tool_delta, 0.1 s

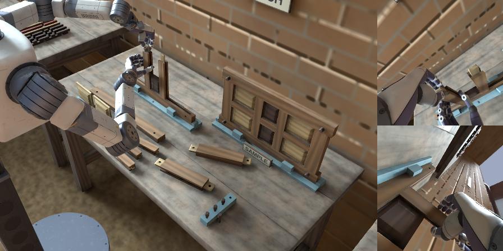R -182 920 1445, 71 8 70, -70 13 70, 49, tips 15 15 125, 21 78 125, 4 79 125, -13 79 122, -27 81 109. L -174 833 1448, 0 100 0, -72 1 -70, 1, tips 15 -40 124, 19 -57 125, 4 -57 126, -13 -51 122, -28 -53 109. Base. Camera 1098, 0 66 75, 100 -1 0

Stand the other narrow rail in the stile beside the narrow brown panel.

R501500501t500499500i500500500m500500500r500500500l500500500 L499501503499500500499t504470485i500517493m501511495r500500500l500500500
